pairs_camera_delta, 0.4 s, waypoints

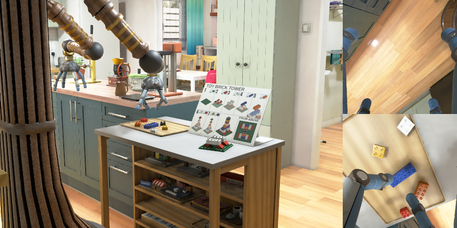R -108 -38 2337, 0 98 17, -85 -9 52, 42, tips 0 -31 179, 143 0 161, 0 31 179, -143 0 160. L -684 -181 2769, 0 98 19, 64 14 -76, 195, tips 0 110 179, 110 0 179, 0 -110 179, -110 0 179. Base. Camera 529, 0 -98 -19

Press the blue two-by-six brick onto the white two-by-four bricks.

R: position x=-6 y=+58 z=+22 rotation rx=+0.9 ry=+0.7 rz=-0.2 index index_x=+3 index_y=+0 index_z=-3 middle middle_x=+0 middle_y=+0 middle_z=+0 ring ring_x=-4 ring_y=+0 ring_z=-4 | L: position x=+0 y=+0 z=+0 | base forward=+0 left=+0 turn_left=+0.0
